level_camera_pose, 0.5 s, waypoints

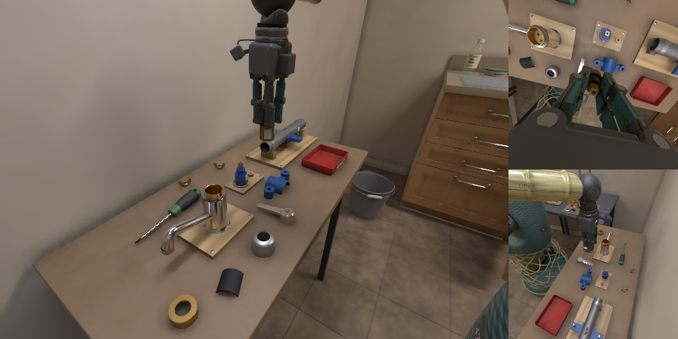R 31 181 535, -1 100 1, 58 0 82, 22. Camera 1199, 0 52 86, 100 0 0
R508545384499600501558500582022

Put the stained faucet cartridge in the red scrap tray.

R543546417500600501558499582012
